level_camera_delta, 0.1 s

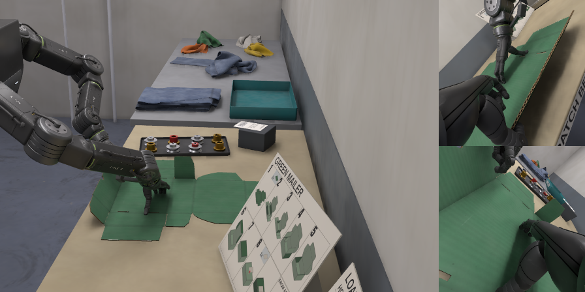R -194 791 1554, 2 100 2, 14 -2 99, 81, tips 13 -32 88, 17 110 90, 3 113 89, -11 111 88, -26 106 69. L -327 748 1680, 12 99 -7, -86 14 49, 30, tips 14 -10 91, 13 -68 91, 5 -37 62, -8 -34 56, -18 -33 50. Base. Camera 787, 1 36 93, 100 -2 0

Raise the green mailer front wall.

R499512499499500501500t500502502i501498501m498491506r500500500l500500500 L507498500500500500498t499498499i500500500m500500499r500500501l500500500 B500500500
